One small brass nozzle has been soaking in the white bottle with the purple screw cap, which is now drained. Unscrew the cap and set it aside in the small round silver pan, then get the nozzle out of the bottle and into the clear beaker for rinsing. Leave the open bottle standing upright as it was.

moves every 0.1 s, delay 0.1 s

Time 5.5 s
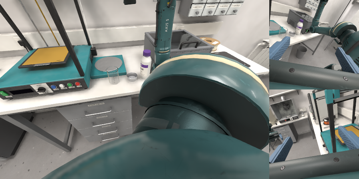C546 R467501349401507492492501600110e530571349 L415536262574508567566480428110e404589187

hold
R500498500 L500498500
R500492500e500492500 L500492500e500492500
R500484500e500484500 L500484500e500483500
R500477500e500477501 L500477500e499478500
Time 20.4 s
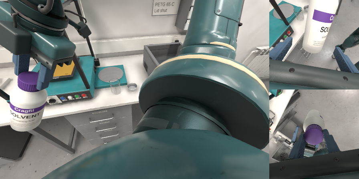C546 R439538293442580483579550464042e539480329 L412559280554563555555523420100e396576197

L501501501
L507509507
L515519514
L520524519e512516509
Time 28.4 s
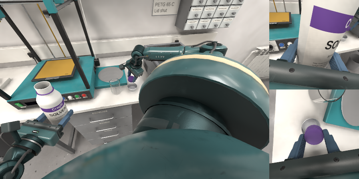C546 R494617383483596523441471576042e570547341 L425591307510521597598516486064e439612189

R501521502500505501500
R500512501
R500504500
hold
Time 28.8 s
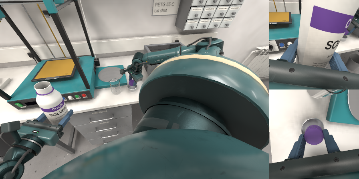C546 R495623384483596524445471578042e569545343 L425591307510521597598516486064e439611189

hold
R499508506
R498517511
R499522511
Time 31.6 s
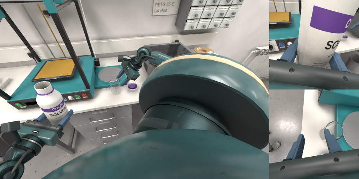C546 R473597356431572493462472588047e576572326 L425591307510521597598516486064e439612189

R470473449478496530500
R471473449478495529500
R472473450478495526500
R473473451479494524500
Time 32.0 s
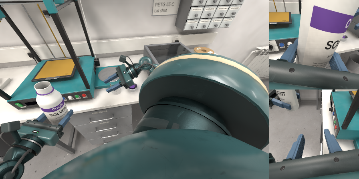C546 R460586334410532471466486593047e572588314 L425591307510521597598516486064e439611189

R474475454482493521500
R476477458485494518500
R478481465488495514500
R480486473491496510500
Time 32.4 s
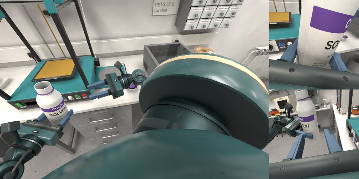C546 R449576316408498460460498592047e563600306 L425591307510521597598516486064e439611189

R483492481495498505500
R487496488498499502500
R493498494
hold
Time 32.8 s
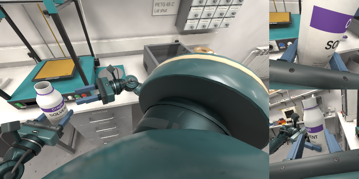C546 R443573309410491458458500591047e557603305 L425591307510521597598516486064e439612189

R500500500
hold
R499500500500500500540
R493499498500500500540
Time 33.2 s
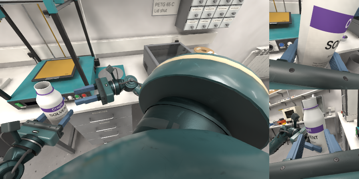C546 R443573309410491458458500591048e557603305 L425591307510521597598516486064e439611189

R485499495500500500540
R481498494500500500540
R480498493500500500534
R480498492
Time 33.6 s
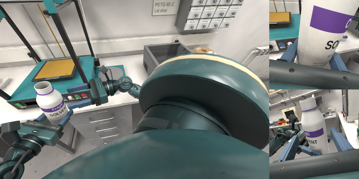C546 R435572307410491458458500591084e551604309 L425591307510521597598516486064e439611189

R481498491
R481498491
R481498492
R482498493
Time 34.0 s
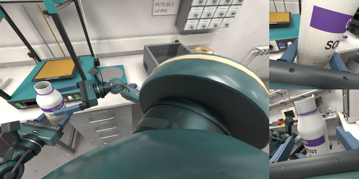C546 R427571303410491458458500591100e543606312 L425591307510521597598516486064e439611189

R485498493
R492499496
R498500499
hold
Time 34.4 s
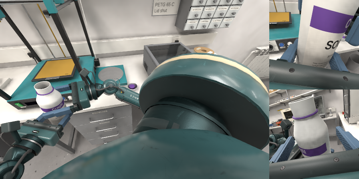C546 R423571301410491458458500591100e539606313 L425591307510521597598516486064e439612189

hold
R500500500500501500460
R500500500500501500460
R500500500500500500460
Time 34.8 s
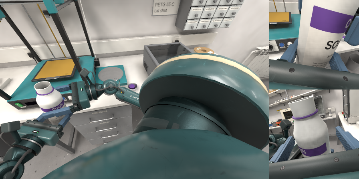C546 R423571301409491459458500591090e539606312 L425591307510521597598516486064e439611189

R500500500500500500460
R500500500500500500460
R500500500500500500460
R500500501500500500460
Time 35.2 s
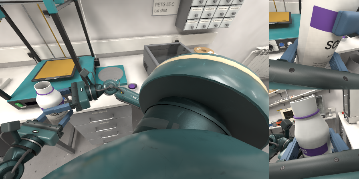C546 R423571301410491458458500591064e539606312 L425591307510522597598516486064e439611189

R500500501500500500490
R500500501500500500490
R500500501501500500490
hold
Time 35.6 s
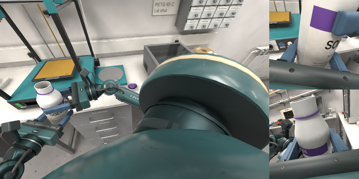C546 R423571301410491458458500591064e539606313 L425591307510522597598516486064e439611190

hold
hold
hold
L500500499500500500536
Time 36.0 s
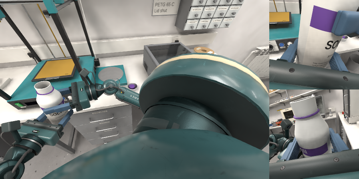C546 R423571301410491458458500591064e539606313 L425591307510521597598516486064e439611190

hold
hold
L500500500
hold
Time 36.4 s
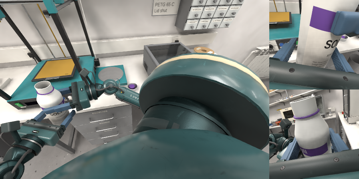C546 R423571301410491458458500591064e539606313 L425591307510521597598516487091e439612189

hold
hold
hold
L499498492
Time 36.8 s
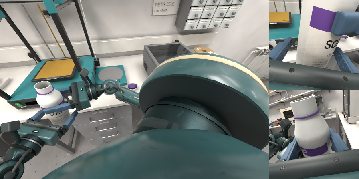C546 R423571301410491458458500591064e539606313 L425591307510521597598516486100e439612189

L498495477
L497492463499501499500
L497490457496504497500
R503503506497501498500 L498490459493506494500
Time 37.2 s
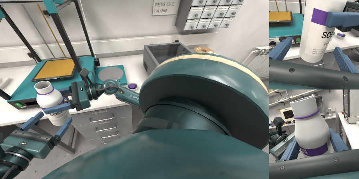C546 R423571301410491458458500591064e539606313 L424588293513524596598514484100e436611178

R508509519493503496500 L499491465491507493500
R515516532489506493500 L500491471491507493500
R519521539483509489500 L500492476493506495500
R520522541479510488500 L500494484496503497500
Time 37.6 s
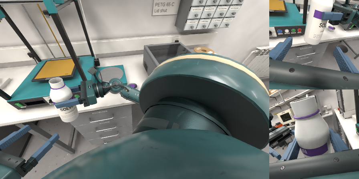C546 R428576311407494465464515592064e545605312 L423584281523533592597503475100e430607171

R519523541476511489500 L500498493498501498500
R518523539475513490500
R517522536475513492500 L500500500
R517523535475513494500
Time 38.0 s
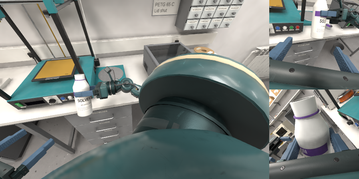C546 R436586328401500483486551584064e556602310 L423583278525535590596500473100e427605168

R517524536474513496500
R518525536474513497500
R518526536476513499500
R518527535478512501500
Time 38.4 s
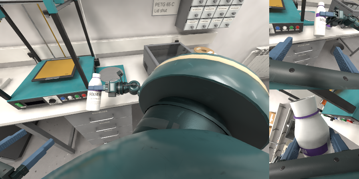C546 R445599346400503504505583556064e563601303 L423583278525535590596500473100e427605168

R517526532481510502500
R515522527486508502500
R511517521491505501500
R507510513495503501500
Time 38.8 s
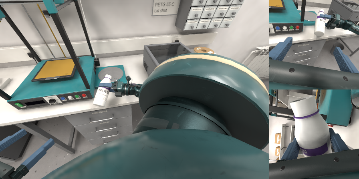C546 R452609357401502516508593535064e561604298 L423583278525535590596500473100e427605168

R503504505
hold
hold
R500499499496500500500
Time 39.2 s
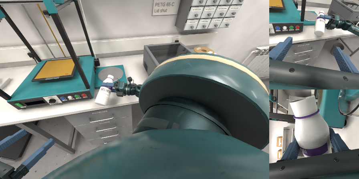C546 R453610359402502517508594533064e560604298 L423583278525535590596500473100e427605168

R499499499493500501500
R499499499489500503500
R500500499486500504500
R500499500483499505500
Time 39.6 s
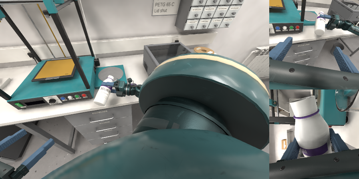C546 R453609358402501517505598521064e561604298 L423583278525535590596500473100e427605168

R500498501481499506500e498502500
R501495502480500506500
R501493503480500505500
R501491505481500505500
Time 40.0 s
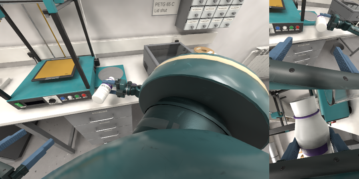C546 R453607359402497517495599489064e562603300 L423583278525535590596500473100e427605168

R502491506481500505500
R502491506481499505500
R502492507480499506500
R503493509480500506500
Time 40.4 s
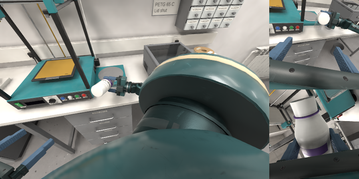C546 R454603362402494518487591460064e563601303 L423583278525535590596500473100e427605168

R503493509481500505500
R503494509482500505500
R502495509484500505500
R502496508486500504500
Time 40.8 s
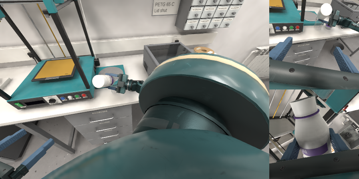C546 R455601366402492520481577439064e564599305 L423583278525535590596500473100e427605168

R502496506489500503500
R501498504492500502500
R501499504494500502500
hold
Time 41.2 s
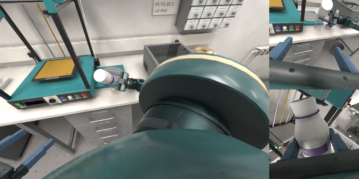C546 R456600368403490522477565427064e565598308 L423583278525535590596500473100e427605168

R500499501499500500500
hold
hold
R500498494510501497500
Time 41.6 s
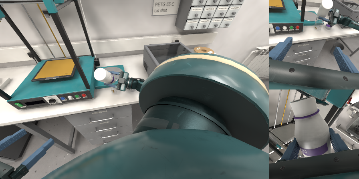C546 R456600369403491522477564427064e565598308 L423583278525535590596500473100e427605168

R501494489521502493500
R508488490527507491500
R518485497530512489500
R529487507530519487500 L500500500
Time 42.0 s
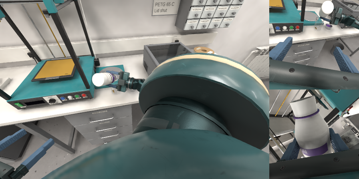C546 R460595365404495529483589458064e571595304 L423583278525535590596500473100e427605168

R536492516528525486500
R538495520527528484500
R537496521525529481500
R534496520523528478500
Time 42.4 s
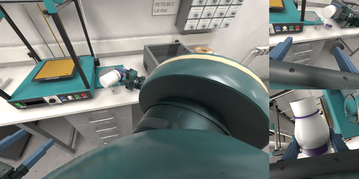C546 R476592373422499563501600503064e581587299 L423583278525535590596500473100e427605169

R532497518520527476500
R532498519518527473500
R533498519515527471500
R532497519512527469500
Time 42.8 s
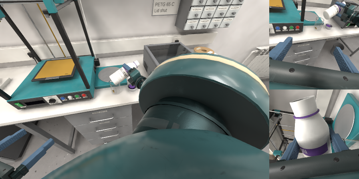C546 R488590380449502586539590521064e586575309 L423583278525535590596500473100e427605168

R533498520510527467500
R533500520506526466500
R534503520503526466500
R533513518499525465500
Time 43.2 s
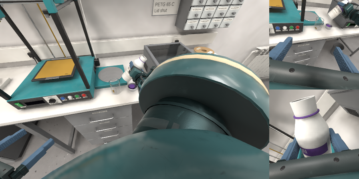C546 R505589389493507600586551503064e581571322 L423583278525535590596500473100e427605168

R530523516496524466500
R524532512494522469500
R517537507493519474500
R508535503495512484500
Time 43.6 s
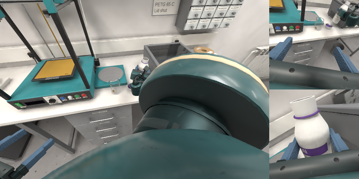C546 R515602394530509595595506470064e570578328 L423583278525535590596500473100e427605168

R503529502
R501522501499501499500
R500516500
R499511500
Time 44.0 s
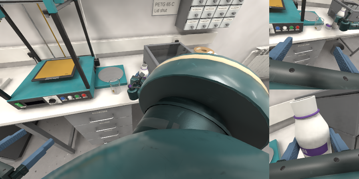C546 R516612394534509593594500465064e566584326 L423583278525535590596500473100e427605168

R500508500
R500504500
hold
hold
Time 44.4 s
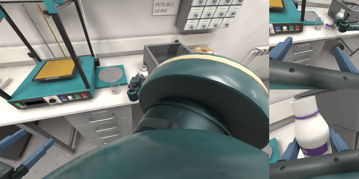C546 R516614394534509594594500466064e566585326 L423583278525534590596500473100e427605169

R501503500500500501521
hold
hold
R500500500
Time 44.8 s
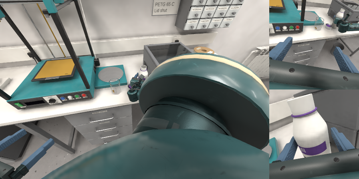C546 R516615394534509594594500466085e566585325 L423583278525535590596500473100e427605168

R499500497499500500500
R494499483494499502500
R488499468488499504500
R486500463480498506500
